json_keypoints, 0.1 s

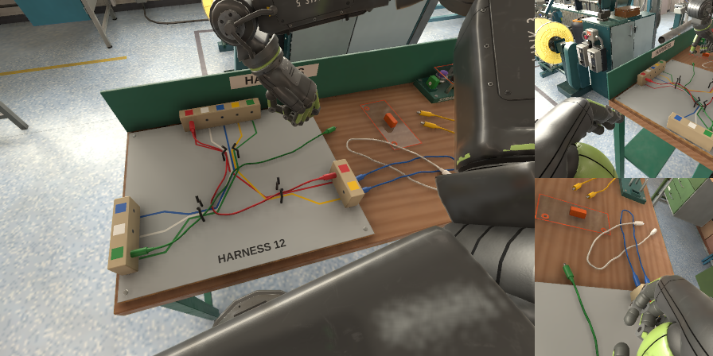R 430 -222 127, 13 2 -99, -61 -79 -9, 10, tips 17 29 106, 17 65 108, 6 44 74, -10 40 66, -21 39 60. L 394 457 258, -34 -51 -79, -77 64 -8, 96, tips 15 12 123, 21 -106 124, 4 -106 125, -13 -107 122, -28 -104 102. Base. Head -23 57. Camera 87 -25 486, 51 -21 -84, -39 -92 0
{"right": {"points": [415.2, -224.6, 245.7, 439.4, -210.5, 128.0, 421.0, -234.3, 125.3], "thumb": [16.7, 29.2, 105.8], "index": [17.5, 65.1, 107.6], "middle": [5.8, 43.6, 73.9], "ring": [-9.7, 40.0, 65.8], "little": [-21.0, 38.7, 60.0]}, "left": {"points": [434.7, 517.6, 353.1, 349.7, 493.9, 253.2, 438.7, 420.0, 262.5], "thumb": [15.0, 12.0, 123.1], "index": [21.1, -105.7, 124.2], "middle": [4.0, -106.2, 125.3], "ring": [-12.5, -106.9, 121.5], "little": [-28.1, -104.4, 102.2]}, "base": [0.0, 0.0, 0.000], "head": [-0.398, 0.989]}

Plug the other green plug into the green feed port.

{"right": {"points": [416.8, -229.7, 242.9, 441.3, -216.3, 125.3, 422.2, -239.6, 122.5], "thumb": [16.8, 29.1, 105.8], "index": [17.4, 64.8, 107.6], "middle": [5.7, 43.8, 74.1], "ring": [-9.8, 40.2, 65.2], "little": [-20.7, 38.7, 60.0]}, "left": {"points": [434.7, 517.9, 352.9, 349.7, 494.1, 253.1, 438.6, 420.2, 262.4]}, "base": [0.0, 0.1, 0.000], "head": [-0.397, 0.988]}
